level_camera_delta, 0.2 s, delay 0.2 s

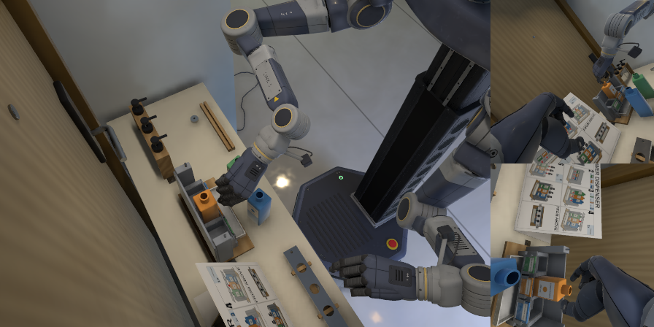R -58 853 415, -64 75 15, -25 -2 -97, 24, tips 15 20 124, 15 74 125, 6 44 74, -10 41 66, -21 39 60. L 195 804 201, -56 82 11, 80 57 -15, 26, tips 15 -19 124, 15 -75 125, 6 -43 74, -10 -41 66, -21 -39 60. Base. Camera 1058, -1 87 50, 100 1 0

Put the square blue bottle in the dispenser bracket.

R537506504501548499499t500500500i500500500m500500500r500500500l500500500 L500500500500500500501t500500500i500500500m500500500r500500500l500500500
